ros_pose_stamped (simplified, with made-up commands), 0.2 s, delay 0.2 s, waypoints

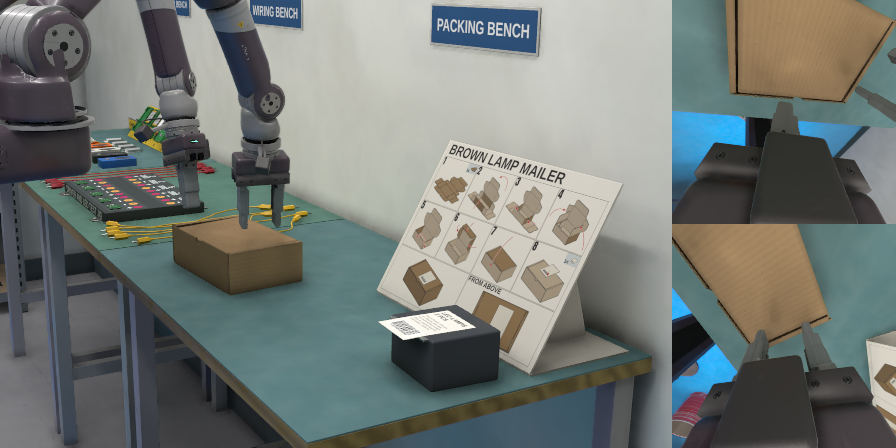R 473 -68 125, 5 13 -99, 95 -31 0, 49. L 409 78 137, -3 -27 -96, 3 -96 27, 0. Base. Camera -366 -1501 546, 56 79 -25, 82 -57 0
right_pose: {position: {x: 0.4730, y: -0.0680, z: 0.1248}, orientation: {x: -0.807, y: -0.586, z: -0.059, w: 0.041}}
right_gripper: {position: 0.0494}
left_pose: {position: {x: 0.4092, y: 0.0776, z: 0.1372}, orientation: {x: 0.990, y: 0.011, z: -0.016, w: 0.138}}
left_gripper: {position: 0.0000}
base: {forward: 0.0000, left: 0.0000, turn_left: 0.000}

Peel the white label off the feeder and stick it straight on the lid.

right_pose: {position: {x: 0.4736, y: -0.0775, z: 0.1347}, orientation: {x: -0.800, y: -0.599, z: -0.003, w: 0.016}}
right_gripper: {position: 0.0268}
left_pose: {position: {x: 0.4616, y: 0.0948, z: 0.1369}, orientation: {x: 0.985, y: 0.009, z: -0.010, w: 0.172}}
left_gripper: {position: 0.0014}
base: {forward: 0.0002, left: 0.0002, turn_left: 0.000}
